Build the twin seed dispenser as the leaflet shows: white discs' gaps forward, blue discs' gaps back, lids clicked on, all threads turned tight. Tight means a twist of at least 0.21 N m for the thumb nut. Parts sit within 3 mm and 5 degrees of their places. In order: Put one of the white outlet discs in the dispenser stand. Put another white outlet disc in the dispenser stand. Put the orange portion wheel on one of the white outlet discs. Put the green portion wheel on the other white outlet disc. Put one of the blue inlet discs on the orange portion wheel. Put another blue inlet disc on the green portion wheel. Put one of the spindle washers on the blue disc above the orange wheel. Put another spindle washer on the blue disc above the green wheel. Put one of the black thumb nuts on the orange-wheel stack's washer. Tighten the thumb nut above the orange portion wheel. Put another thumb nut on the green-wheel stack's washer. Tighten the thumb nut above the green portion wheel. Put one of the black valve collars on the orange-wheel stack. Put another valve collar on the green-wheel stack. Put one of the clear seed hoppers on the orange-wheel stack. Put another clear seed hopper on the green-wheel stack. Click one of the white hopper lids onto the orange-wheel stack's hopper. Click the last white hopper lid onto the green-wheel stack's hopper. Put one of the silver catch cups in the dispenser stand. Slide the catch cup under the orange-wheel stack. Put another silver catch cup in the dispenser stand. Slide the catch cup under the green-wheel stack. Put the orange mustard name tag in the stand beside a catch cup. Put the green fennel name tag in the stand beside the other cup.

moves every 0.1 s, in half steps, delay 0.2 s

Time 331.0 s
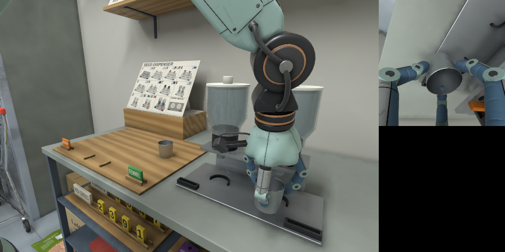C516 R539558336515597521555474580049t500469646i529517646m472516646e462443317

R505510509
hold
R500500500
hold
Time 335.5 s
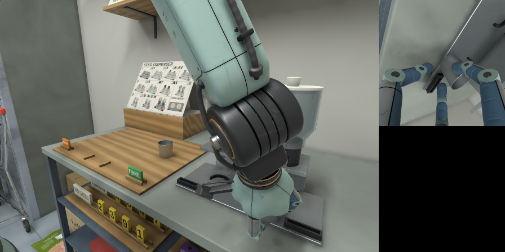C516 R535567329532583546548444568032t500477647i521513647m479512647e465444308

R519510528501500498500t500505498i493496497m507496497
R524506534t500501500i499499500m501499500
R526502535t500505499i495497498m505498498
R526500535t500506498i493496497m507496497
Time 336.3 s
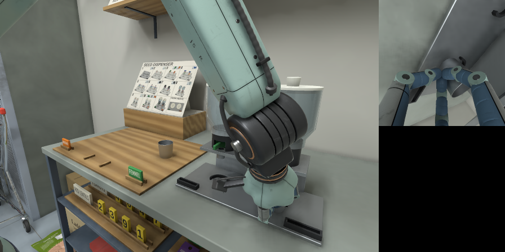C516 R543570340533582547547443567000t500492643i507504642m493504642e471450313

R510500513t500495503i505503504m495503504
Rt500498501i502502502m498501502
R498498499t500503499i497498499m504498499
R486498482t500499501i501501501m499501501
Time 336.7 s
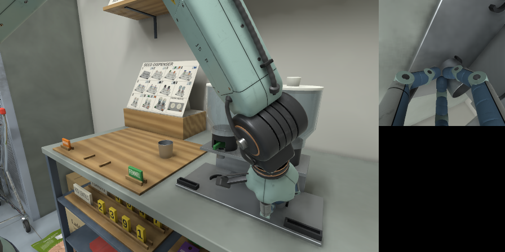C516 R545570343533582547547443567007t500488646i510505645m490505645e471451315

R474494462i502501502
R465490450499500502500
R462484448495498503500
R467478454492498504500
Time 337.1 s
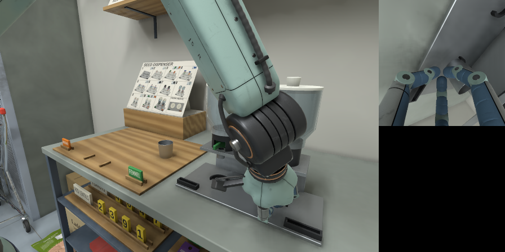C516 R542569338533582547547443567008t500488646i510506646m490506646e470449313

R474478465491500505500
R486488482494500505500
R497496495498500503500
R500500500
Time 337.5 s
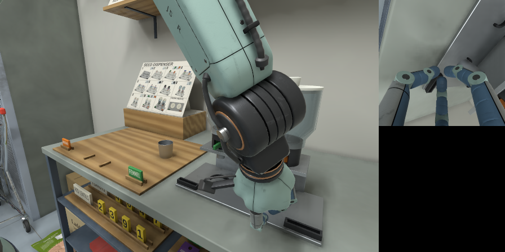C516 R535565329530585543549448570009t500487647i511506647m489506646e465443309

hold
R496500502t500494500i505503500m495503500
R478496516499500502500t500482500i515509500m485509500
R456490534496500502500t500472500i525514500m475515500
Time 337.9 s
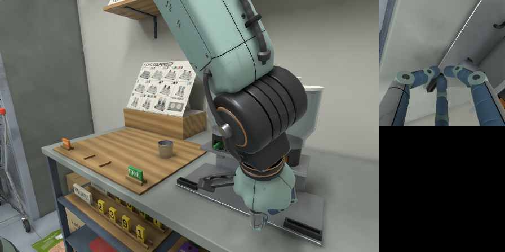C516 R535565329530586542549448570010t500487647i511506647m489506646e464443309

R429484551494500505500t500477500i522513500
R411482562492500507500i514508500m486508500
R403480569492500507500
R403480569492500507500
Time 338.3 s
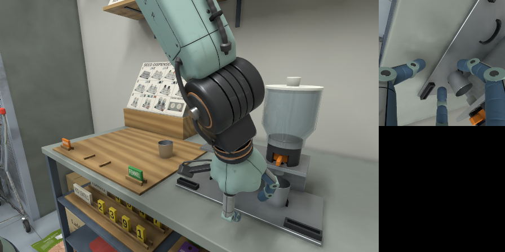C516 R523563337527588539550452572063t500460647i534519647m467520647e458438313

R405480570492500507500t500499500
R407480574492500507500
R412482581492500507500
R422482587492498507500
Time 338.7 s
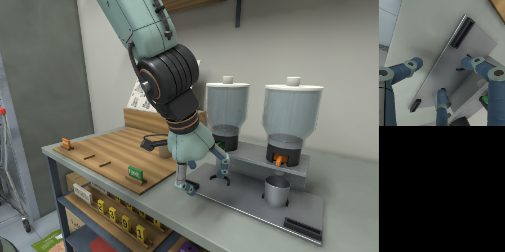C516 R502558352524591534553459574069t500457647i537521647m463521647e442431320

R432482594492498507500
R441482601494500505500
R455484607495502506500
R465484613495502506500
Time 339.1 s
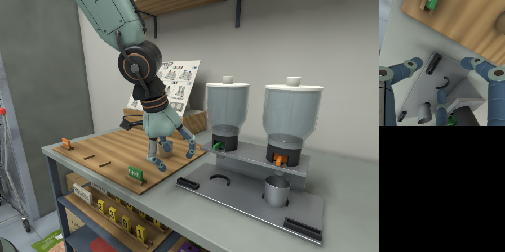C516 R486554371521594528553465577070t500457647i537521647m463521647e430427324

R477486614494500505500
R483486619495500503500
R487490614496502505500
R489492605496502505500
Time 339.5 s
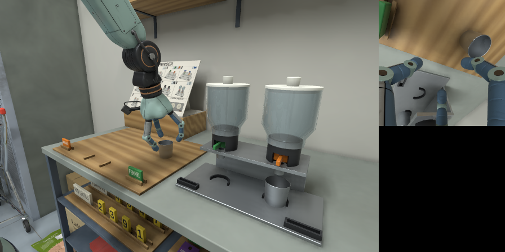C516 R478551396517596524555471579070t500457647i537521647m463521647e428429332

R492502575
R496512545
R498510519
hold
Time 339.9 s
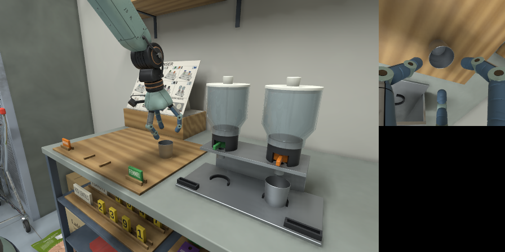C516 R476550415515597521556474579070t500457647i537521647m463521647e431435344

hold
hold
R498520499
R498538499499498502500
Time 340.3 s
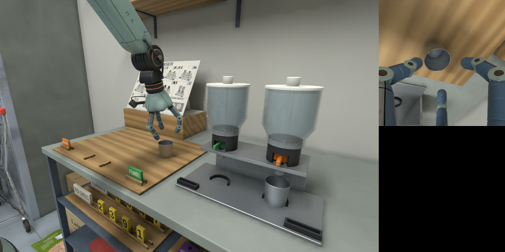C516 R476551417515596521556474579070t500457647i537521647m463521647e432437346

R498548499
R500548500500500500500
R500546500
R500538500
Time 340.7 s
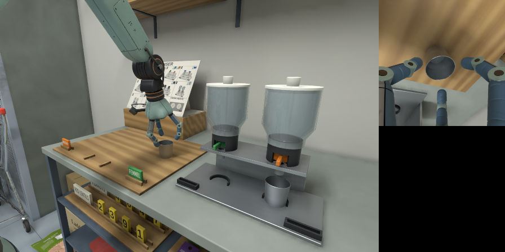C516 R475559416514597521556475579070t500457647i537521647m463521647e434439348

R500524497
hold
R500500500
hold
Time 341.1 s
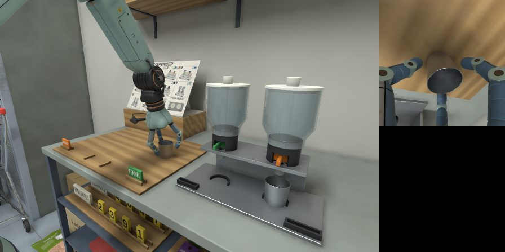C516 R475566416515597521556474579070t500457647i537521647m463521647e436442352

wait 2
Rt500505500i495497500m504497500
hold
Rt500506500m504498500
Rt500506500i495497500m505498500
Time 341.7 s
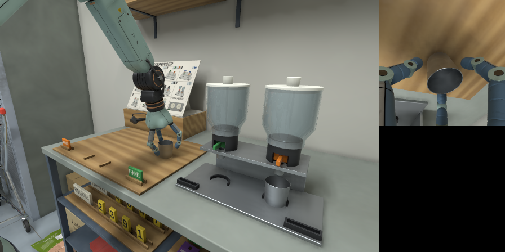C516 R475566416515597521556474579068t500458647i536521647m464521647e436442352

Rt500506500i495497500m505498500
Rt500506500i495497500m504497500
Rt500506500i498499500m501499500
Rt500502499i497499499m502499499
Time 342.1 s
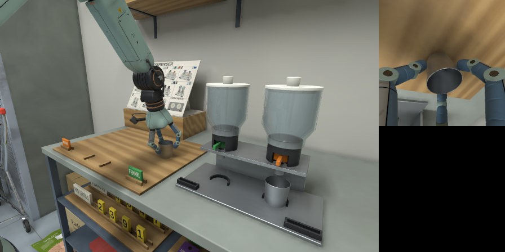C516 R475566416515597521556474579054t500466647i530517647m469518647e436442352

Rt500505498i493496498m507496498
Rt500508497i489493496m512493496
Rt500509497i488492496m513493496
hold
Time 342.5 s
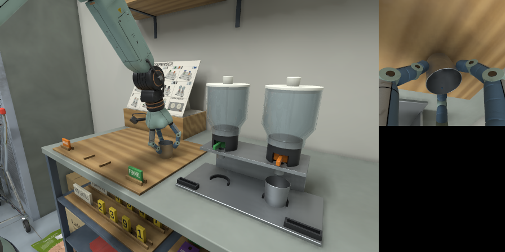C516 R475566416515597521556474579051t500468647i529517647m470518646e436442352

R500490500m511494497
R500472497i488494496
R503464480
R507468452
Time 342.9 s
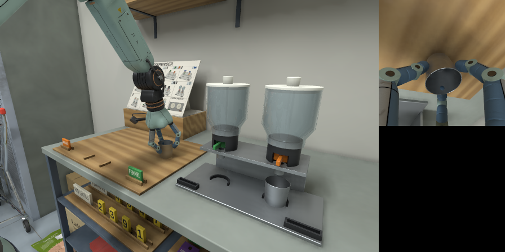C516 R476565416515597521556474579049t500469647i528516647m471517646e436442352

R512476423
R518484400
R525488387
R533488389
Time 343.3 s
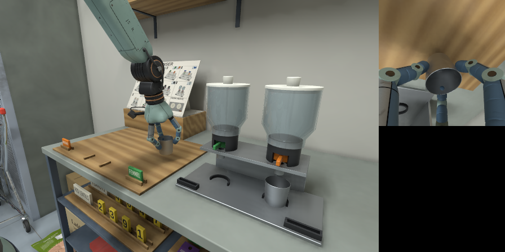C516 R477559407515597521556474579049t500469646i528516646m471517646e433436344

R541488392
R550488394
R559488399
R565486404
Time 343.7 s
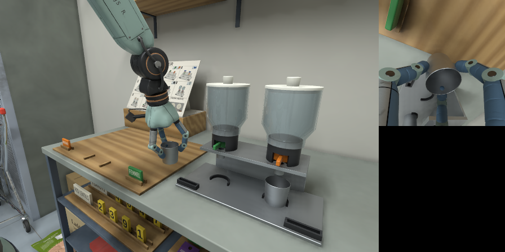C516 R484556383515596522556474579049t500469646i528516646m471517646e432430331

R569490412
R570494420
R562508450
R549526485
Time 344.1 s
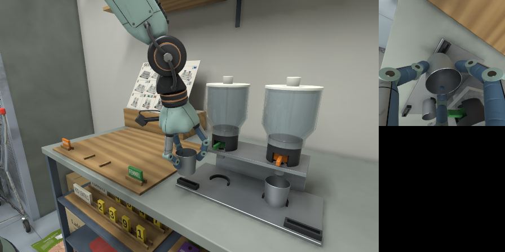C516 R498553362515597522556474579049t500469646i528516646m471517646e435429324

R536536513
R526534522
R517526521
R507514513500500500500
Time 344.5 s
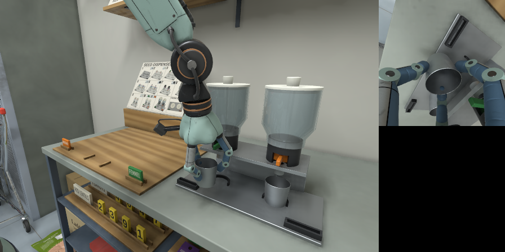C516 R509558357515597521556474579049t500469646i528516646m471517646e444433325

R503506505
hold
R500500500
hold
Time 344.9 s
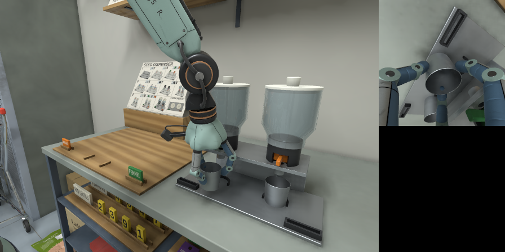C516 R511561360515597521556475579049t500469646i528516646m471517646e448436327

hold
R499510502498500499500
R496520505497500500500
R498522503
R502516501
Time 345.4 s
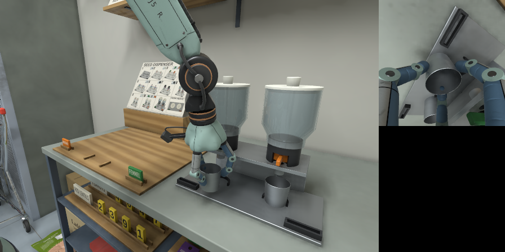C516 R511563360515597520556475579049t500469646i528516646m471517646e449436328

R500510500
hold
hold
hold
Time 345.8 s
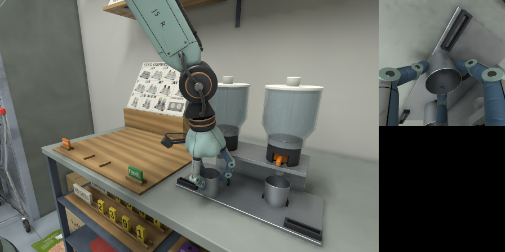C516 R511566360515597520556476579049t500469646i528516646m471517646e451438329

R500500500t500504499i494496499m506497499
Rt500499500i499500500m501500500
Rt500498500i502501500m498501500
Rt500496500i503502500m496502500
Rt500493500i505503500m495503500
Rt500494500
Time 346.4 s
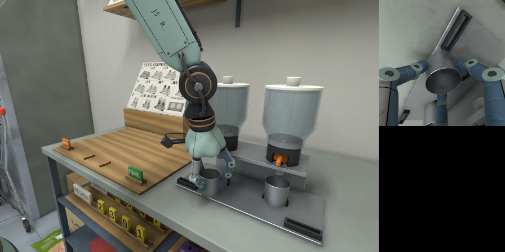C516 R511566360515597520556476579052t500467647i529517647m470518647e451438329

Rt500497500m499501500
hold
hold
hold
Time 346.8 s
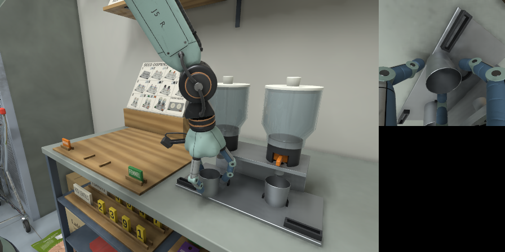C516 R511566360515597520556476579063t500461647i534520647m466520647e451438329

R497488498
R495466494
R490460487502500497500
R486474482511500493500
R484490478516500490500
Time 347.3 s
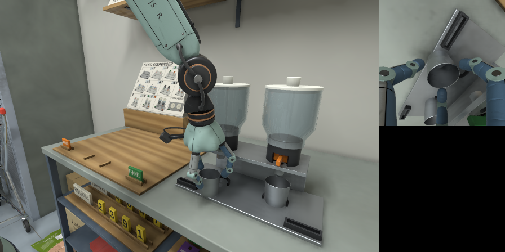C516 R510561359515597520556475579063t500461647i534520647m466520647e448436328

R484502478520498488500
R483506476520498488500
R484508475521500486500
R483508476520500488500
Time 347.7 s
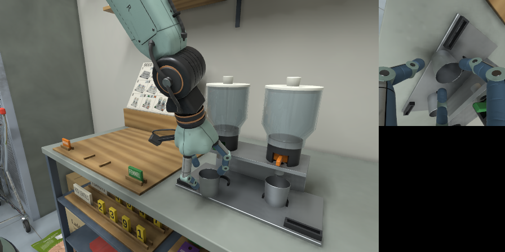C516 R507560355522592532553461576063t500461647i534520647m466520647e444432323

R486508479517500488500
R494504485513500490500
hold
hold
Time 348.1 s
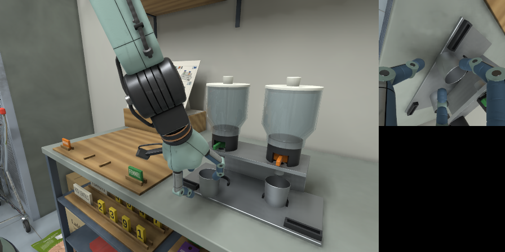C516 R503561350530585543549447569063t500461647i534520647m466520647e444432320

hold
R500510500t500512500i489494500m510494500
R502522501501500498500
R502526501502500497500t500513500i489494500m510494500
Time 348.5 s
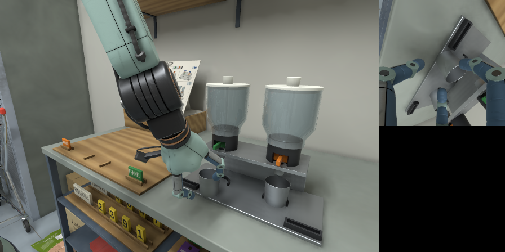C516 R504561350531584545548445569062t500461647i534520647m466520647e445432319

R502524501t500513500i489493500m511493500
R502524501503500500500t500512500i489493500m511494500
R505522504504500498500i489494500m511493500
R512518514t500506499i494497499m505497499
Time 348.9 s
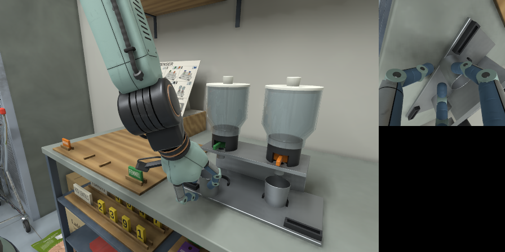C516 R504567350532583546547444568030t500479647i520512647m479512647e450435320

R519512528t500501499
R524506534t500505498i494497497m505497497
R526500535t500507497i491495495m509495496
R526500535t500508497i490494494m510494495
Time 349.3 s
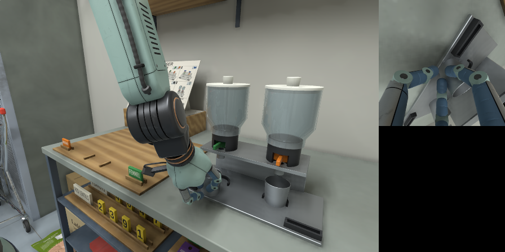C516 R507570354533582547547443567013t500485646i512507646m487508646e454438322

R523500533i493496496
R517500526t500504498
R514498518t500498501i502501501m498502501
R510500513t500496503i505503504m496503504
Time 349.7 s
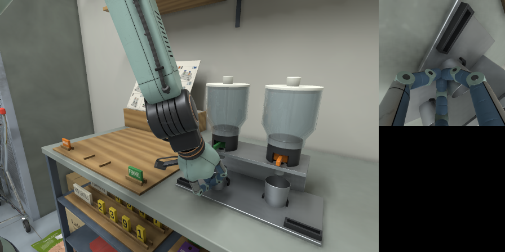C516 R512570362533582547547443567000t500491644i506503643m493503643e456440325

R509500512m496503503
R507500508i504503502
R500500500t500499500
R486498482i501501500
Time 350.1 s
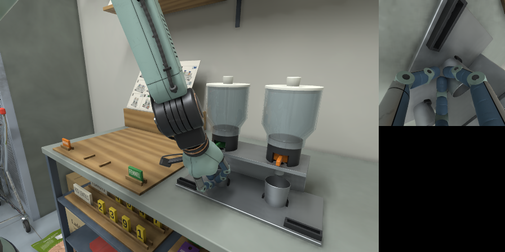C516 R514570365533582547547443567008t500488647i510505646m489506646e456441327

R474494462
R465490450497500500500
R462484448495500503500
R467480454492500507500
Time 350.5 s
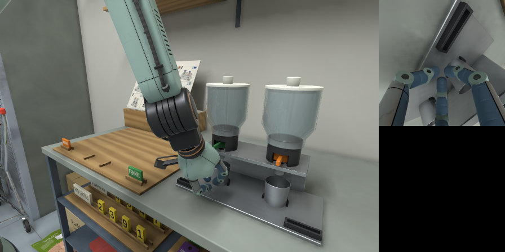C516 R511569359533582547547443567010t500487646i511507646m489506646e455440325

R474478465492500507500
R486486482495500503500
hold
R500500500499500502500
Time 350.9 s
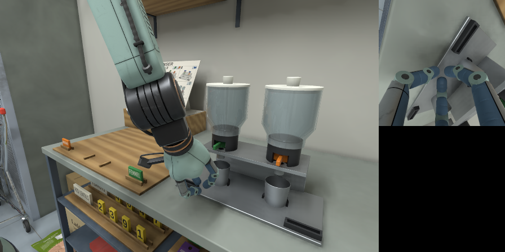C516 R504565350530585543549448570010t500487646i511507646m489506646e449434320

hold
R500500500
hold
hold
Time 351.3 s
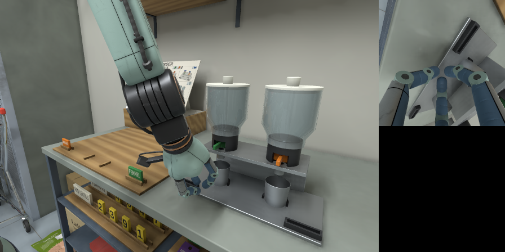C516 R504565350530586542549449570010t500487646i511507646m489506646e447434320

R476490517497494500500t500490500i509505500m491505500
R447480535493488499500
R422472551490484500500i507504500
R405466563489480501500
R397462567489478501500
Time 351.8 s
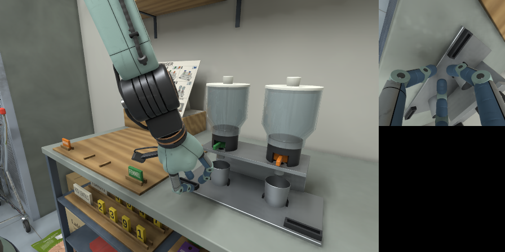C516 R499563353528587541546450573023t500480646i517510646m483510646e443431321

R397464564489478501500
R409470558489480501500
R417476554492482501500
R418480553493482502500
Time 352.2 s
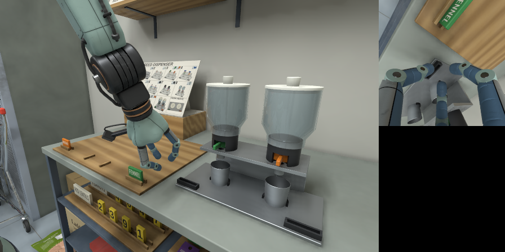C516 R477555367522590537534457584030t500477646i520511646m480511646e424425321

R414480555492480504500
R414482558490480503500
R405484563490478503500
R397488567490476503500
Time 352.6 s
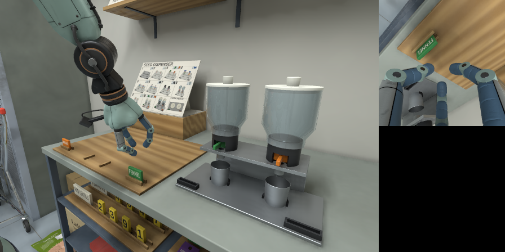C516 R459551379517592534522463590030t500477646i520511646m480511646e416423318

R395492570492476504500
R391496572491476505500
R392500570491476505500
R392502570494476505500
